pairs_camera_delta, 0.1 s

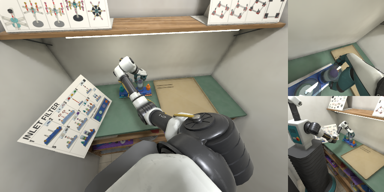R -31 -124 770, -2 63 77, 77 -49 42, 51, tips 13 13 124, 24 78 125, 6 78 125, -10 42 57, -22 41 52. Base. Head -38 50. Camera 669, 1 -63 -77

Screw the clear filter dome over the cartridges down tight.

position x=+0 y=-1 z=+0 rotation rx=-0.2 ry=+9.6 rz=+10.9 grip=-15 thumb thumb_x=+3 thumb_y=+14 thumb_z=-1 index index_x=-1 index_y=-5 index_z=-1 middle middle_x=+0 middle_y=-6 middle_z=-1 ring ring_x=-1 ring_y=+1 ring_z=-1 little little_x=+0 little_y=+1 little_z=-1 | base forward=+0 left=+0 turn_left=+0.0
